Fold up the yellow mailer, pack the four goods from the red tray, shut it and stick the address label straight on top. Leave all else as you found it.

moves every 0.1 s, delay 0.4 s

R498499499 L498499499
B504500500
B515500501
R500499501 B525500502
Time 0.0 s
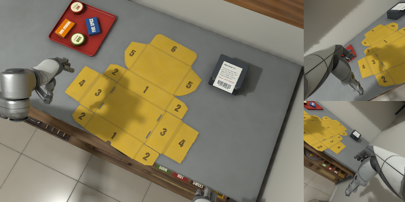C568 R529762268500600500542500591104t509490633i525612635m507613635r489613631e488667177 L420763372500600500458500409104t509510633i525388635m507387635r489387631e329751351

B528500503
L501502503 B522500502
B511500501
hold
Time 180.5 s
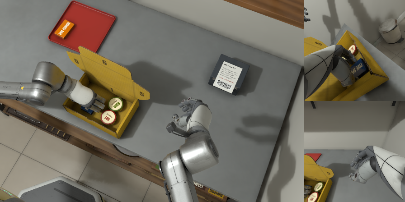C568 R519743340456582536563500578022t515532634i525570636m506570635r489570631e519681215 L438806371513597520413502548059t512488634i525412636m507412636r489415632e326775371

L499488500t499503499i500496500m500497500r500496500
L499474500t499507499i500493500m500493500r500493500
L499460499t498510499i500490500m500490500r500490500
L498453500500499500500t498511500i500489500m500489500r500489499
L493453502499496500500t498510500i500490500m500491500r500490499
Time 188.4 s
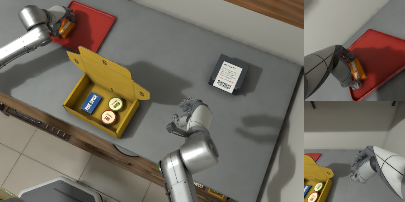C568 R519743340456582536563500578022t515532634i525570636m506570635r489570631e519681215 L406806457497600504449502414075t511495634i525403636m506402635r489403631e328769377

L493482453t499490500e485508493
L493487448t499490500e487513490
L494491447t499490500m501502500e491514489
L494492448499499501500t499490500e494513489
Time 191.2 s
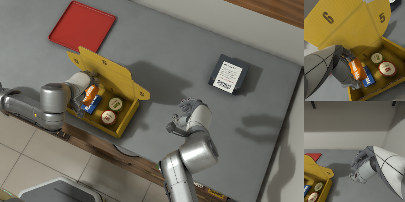C568 R519743340456582536563500578022t515532634i525570636m506570635r489570631e519681215 L440785372496600504452502412075t511495634i525403635m507403635r489403631e353776366

L499528500t498491500
L499529499t498491500
L499524499t498491500e492506496
L498518500t498491500e494503498
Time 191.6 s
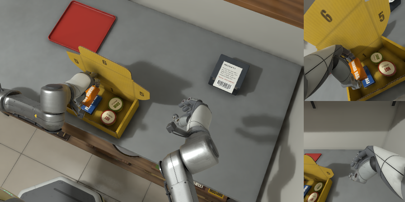C568 R519743340456582536563500578022t515532634i525570636m506570635r489570631e519681215 L440787372496600504452502413075t511495634i525403635m507403635r489403631e352777365

L498513500t498491500e496503498
L498508499t498491500
L499503499t498491500
Lt498491500
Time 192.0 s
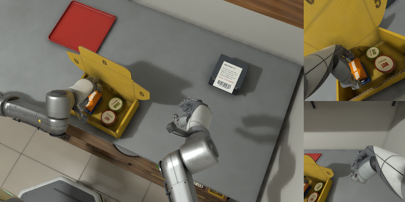C568 R519743340456582536563500578022t515532634i525570636m506570635r489570631e519681215 L440799372496600504452502413075t511495634i525403635m507403635r489403631e348781363

Lt498491500
Lt498491500
Lt499495500i500503500m500501500r500501500
Lt500499500i500500501m500500501r500500501
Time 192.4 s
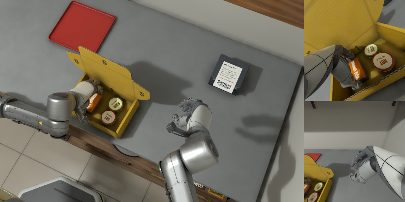C568 R519743340456582536563500578022t515532634i525570636m506570635r489570631e519681215 L440803372496600504452502412076t511495634i525403635m507403635r489403631e346782362

Lt500501500i500499500m500499500r500499500
Li500499500m500499500r500499500
Lt500501500m500499499r500499499
Lt500501500i500499500m500498500r500498500
Lt499505500i500495500m500495500r500495500
Lm500496500r500495500
hold
Lr500499500
Lt500499500m499500500
Lt500499500
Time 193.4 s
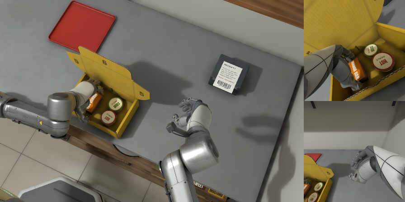C568 R519743340456582536563500578022t515532634i525570636m506570635r489570631e519681215 L440803372497600504452502413085t510500634i525399636m507398635r489398631e346782362

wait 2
L498490499
L498480499
L498469499
L499463499
L499467499e514487508
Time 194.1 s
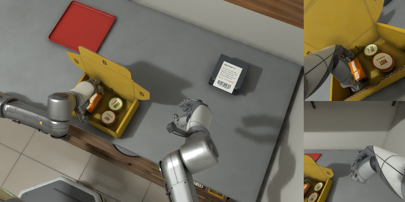C568 R519743340456582536563500578022t515532634i525570636m506570635r489570631e519681215 L440803372496600504452502412088t510501634i525397635m506397635r489397631e346782362

L499476499e511489507
L498487499
L498495499
hold
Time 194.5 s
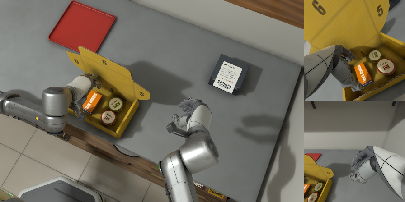C568 R519743340456582536563500578022t515532634i525570636m506570635r489570631e519681215 L440789372497600504452502413088t510501634i525397635m506397635r489397631e350779364

hold
R489498507500498500500t500498500i500502500m500502500r500502500 L495498501499503499500t500498500i500502500m500502500r500502500
R478498515500496500500t499495500i500505500m500505500r500505500 L491496503498508499500t501495500i500505500m500505500r500506500
R467497524500494500500 L487495505497513498500t501492500i500508500m500509500r500509500
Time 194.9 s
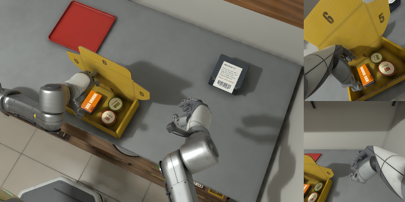C568 R519743340456582536563500578022t515532634i525570636m506570635r489570631e519681215 L439785372497600504452502413088t510501634i525397635m506397635r489397631e353777366

R460497530500492499500 L484494506496516497500t502490500i500510500m500510500r500511500
R457495533499492498500 L483494506496517497500t502489500i500511500m500511500r500511500
R457494534498493497500 L483494506496517497500t502489500i500511500m500511500r500506500
R458490534496496493500 L483493506496517496500t500498500i499501500m500501500r500505500
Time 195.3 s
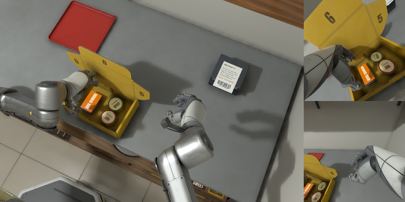C568 R513743344454582534560500580028t515529634i525573636m506573635r489573631e521682218 L437784372498600503445501417081t511497634i525400635m506400635r489400631e350776367

R458488534495498490500e510510560 L483493506496517496500t500494500i499503500m500502500r500504500e467492510
R457486535494498488500e505504567 L482493507496517497500t500500501i500502500m500502500r500503500
R458487534494498488500e499501570 L482493507496517497500t500501500i500501500m500501500r500502500
R466490528495499490500 L483493507496517497500t500496500i500503500m500502500
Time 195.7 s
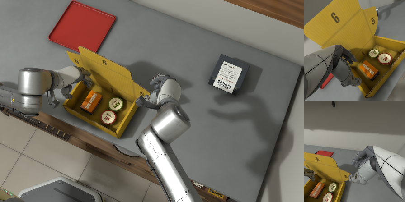C568 R495741358454585527551501586032t515527634i525574636m506575635r489575631e527689233 L431782375502600497425500434055t513485634i525414636m506414635r489412631e336776370

R475492519496499493500 L484493506496517497500t500499500i500502500
R487495509498499496500 L484493505496517497500t500497500
R495497502 L484493505495517496500t500501500m500501500
L484493506495517496500t500500499
